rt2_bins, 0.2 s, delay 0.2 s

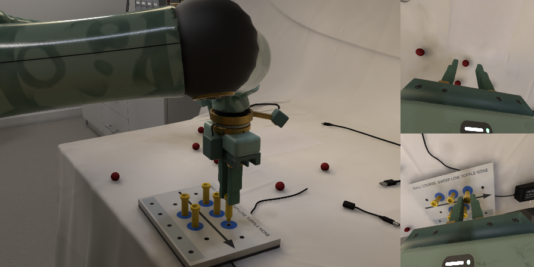R 545 -79 819, 1 0 -100, 13 -99 0, 17. L 687 322 802, 26 4 -96, 13 -99 0, 42. Base. Camera 281 -691 1168, 31 89 -34, 95 -32 0

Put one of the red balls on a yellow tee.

0 128 127 127 128 128 128 227 127 129 120 128 128 128 157 128 128 128
